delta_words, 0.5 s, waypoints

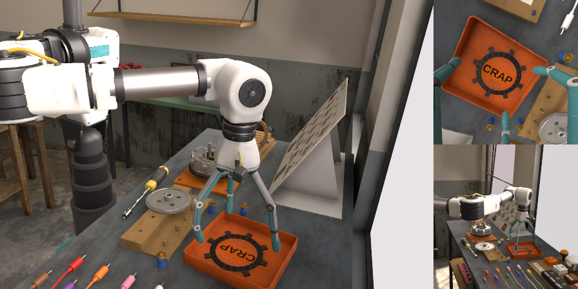R 46 426 560, -1 100 1, -86 -2 50, 139, tips 0 -99 198, 55 33 200, -56 32 200. Base. Camera 482, 2 40 92, 100 -4 0

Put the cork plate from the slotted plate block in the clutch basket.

R right 0 close 46t500524507i479488501m521488501 B500500500
